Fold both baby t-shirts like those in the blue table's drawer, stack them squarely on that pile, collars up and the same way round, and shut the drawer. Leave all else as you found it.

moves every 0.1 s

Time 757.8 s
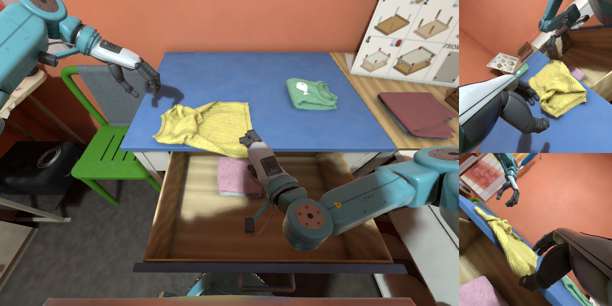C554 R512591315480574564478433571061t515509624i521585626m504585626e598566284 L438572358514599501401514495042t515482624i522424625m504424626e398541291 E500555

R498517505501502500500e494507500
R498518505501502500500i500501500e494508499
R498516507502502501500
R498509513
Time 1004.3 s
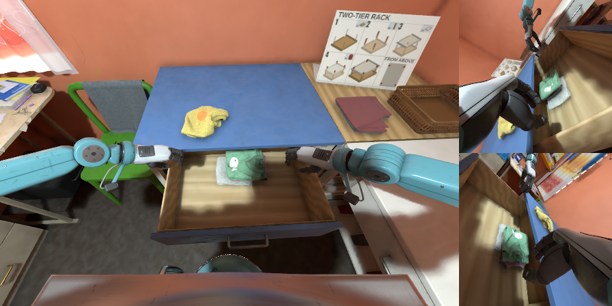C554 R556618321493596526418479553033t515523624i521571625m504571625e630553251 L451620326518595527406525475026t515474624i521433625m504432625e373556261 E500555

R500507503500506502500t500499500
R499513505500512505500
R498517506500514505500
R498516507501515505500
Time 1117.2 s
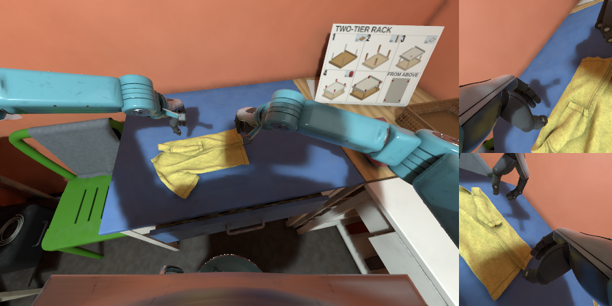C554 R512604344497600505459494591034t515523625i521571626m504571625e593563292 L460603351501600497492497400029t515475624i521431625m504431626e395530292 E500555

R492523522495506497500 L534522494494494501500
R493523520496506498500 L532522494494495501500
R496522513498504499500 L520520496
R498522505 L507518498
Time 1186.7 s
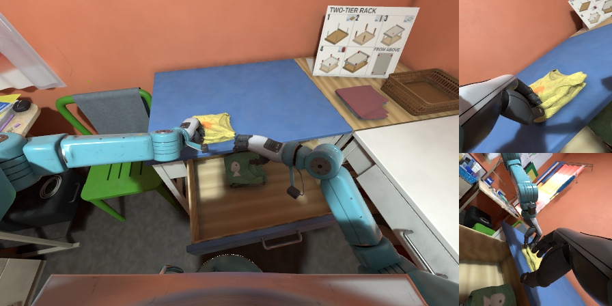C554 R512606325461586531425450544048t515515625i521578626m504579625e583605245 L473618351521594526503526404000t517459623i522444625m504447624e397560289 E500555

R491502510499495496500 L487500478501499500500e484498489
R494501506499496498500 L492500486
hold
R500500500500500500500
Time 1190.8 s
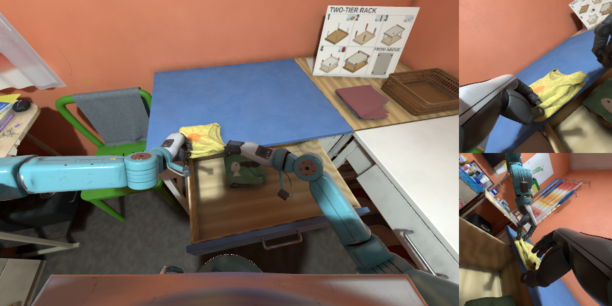C554 R505614327450579536426440530049t515515625i521578626m504579625e582606244 L463618335521594529504528404000t517459623i522444625m504447624e386560279 E500555

R489512500504499504500 L493501489
R489512500504500504500 L493500489
R490512501504500504500 L493500489
R494508501 L496500493
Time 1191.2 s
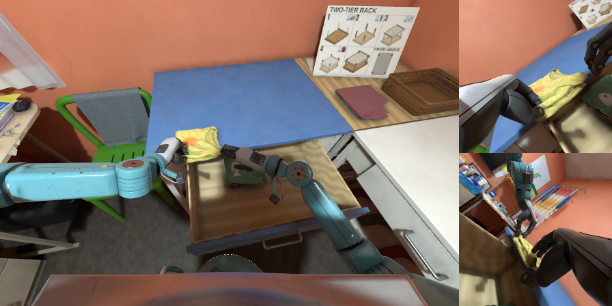C554 R500619327446574540430434526049t515515625i521578626m504579625e579607242 L461618331521594529504528404000t517459623i522444625m504447624e383560275 E500555

R498503500
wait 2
R500500500 L500500500
hold
R500500499
hold
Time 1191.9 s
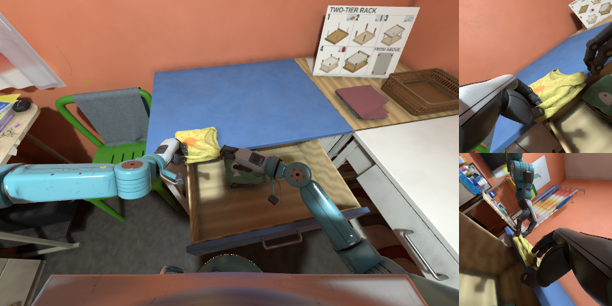C554 R500619327446574540430434526049t515515625i521578626m504579625e579607242 L460618331521594528504528404000t517459623i522444625m504447624e383560275 E500555

hold
hold
R497501502502499503500t500495500i500505500m500505500
R494502505504498507500t500493500i500507500m500507500
R493503506504498508500
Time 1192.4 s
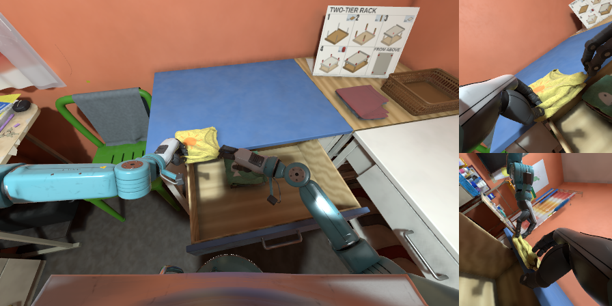C554 R499619327442570541432430523056t515511625i521583626m504583625e578607243 L460618331521594528504528404000t517459623i522444625m504447624e383560275 E500555

R494503506504499508500
R494503505504499508500
R493504506504499507500e489501503
R491503508502500505500e495499509
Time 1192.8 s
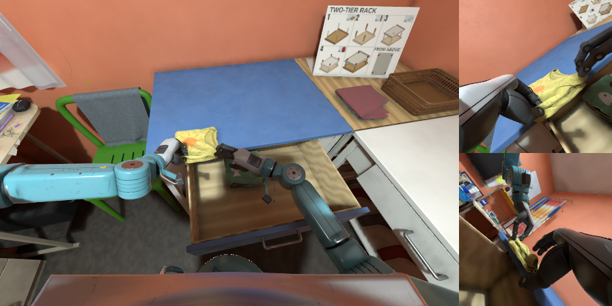C554 R496620330434561543440422518062t515508625i521585626m504585625e573608243 L460618331521594528504528404000t517459623i522444625m504447624e383560275 E500555

R488501509e496498512
R487501510e496498514
R487501510e497497515
R487502510e495497514
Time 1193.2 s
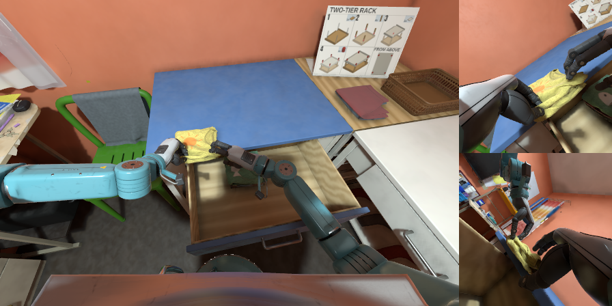C554 R491621334433559544442421518062t515508625i521585626m504585625e572607249 L460618331521594528504528404000t517459623i522444625m504447624e383560275 E500555

R487501510
R487501510
R487501509
R492500505
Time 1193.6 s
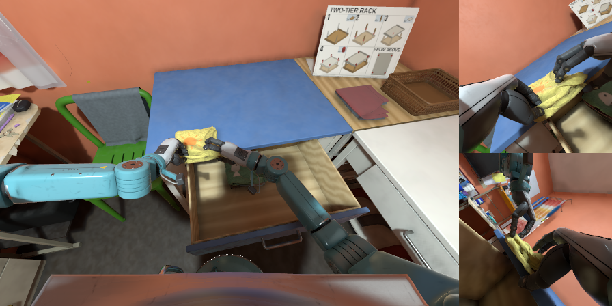C554 R485621338433559544442421518062t515508625i521585626m504585625e567606254 L460618331521594528504528404000t517459623i522444625m504447624e383560275 E500555

hold
R500500500
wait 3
Rt500499500
R501500500t500507500i500496500m500497500
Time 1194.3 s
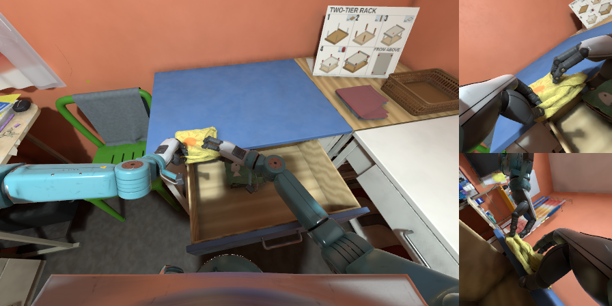C554 R484621339433560544442421518062t515508625i521585626m504585625e566606254 L460618331521594528504528404000t517459623i522444625m504447624e383560275 E500555

Rt500501500i500499500m500498500
Rt500504500i500497500m500498500
Rt501515498i500489499m500493499
Rt500501500i500498500m500499500
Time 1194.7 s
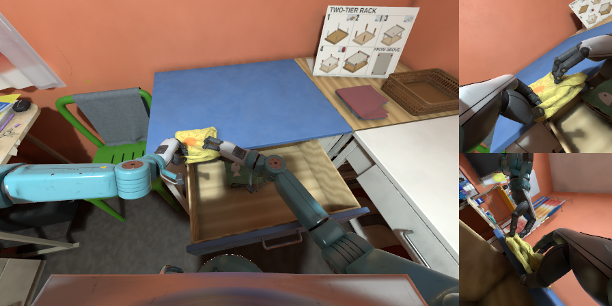C554 R485621339433560544442421518050t516515625i521580626m504582625e567606254 L460618331521594528504528404000t517459623i522444625m504447624e383560275 E500555

Rt500509498i500493499m500494499
R500499499t499495500i500503500m500500501
R501499499t500499500i500499500
Rt500503500i500497500m500499500
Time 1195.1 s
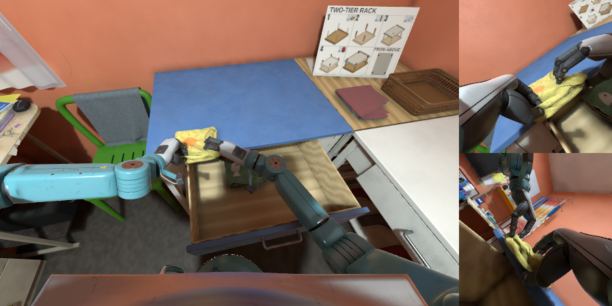C554 R485621338433560544442421518046t515517624i521577625m504579626e567606254 L460618331521594528504528404000t517459623i522444625m504447624e383560275 E500555

Rt500507499i500494499
Rt500509499i500494499m500497499
Rt501515497i500490498m500494499
Rt502519496i499488498m500492499
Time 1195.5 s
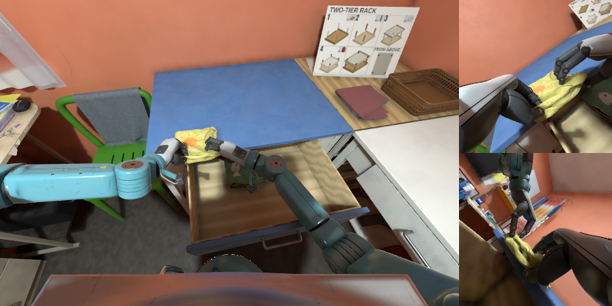C554 R485621338433560544442421518030t516527623i521569624m504575625e567606254 L460618331521594528504528404000t517459623i522444625m504447624e383560275 E500555

R501499500t502523493i499484496m500490498
Rt501518494i500487497m500491498
Rt500509497i500491498m500493499
R501500499t500503500i500494499m500497500
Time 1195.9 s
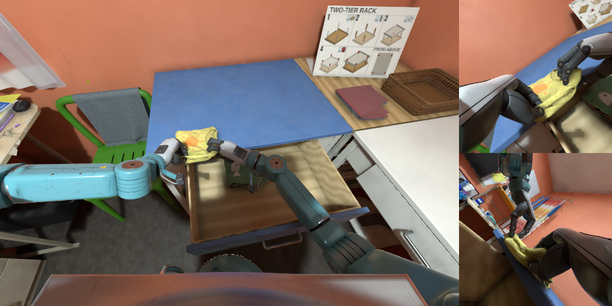C554 R485621338433560544442421518006t517542620i521561623m504565623e567606254 L460618331521594528504528404000t517459623i522444625m504447624e383560275 E500555

Ri500493499m500497501
Rt500501500i500495499
Rt499499501i500496500m500499501
Rt499502500i499495499m500498500
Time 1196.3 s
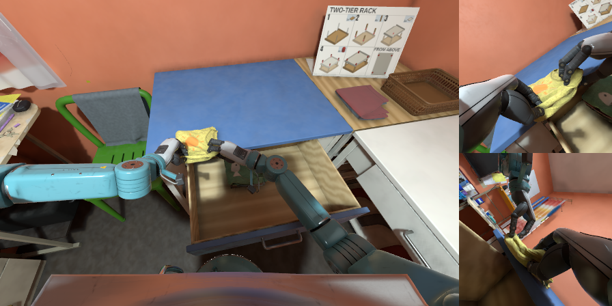C554 R486621338433560544442421518007t516539622i521559624m504563624e567606254 L460618331521594528504528404000t517459623i522444625m504447624e383560275 E500555

R501499500t500502500
Rt501512496i499490496m500495498
Rt502522490i499483493m501492497
Rt503525488i499481492m501491497
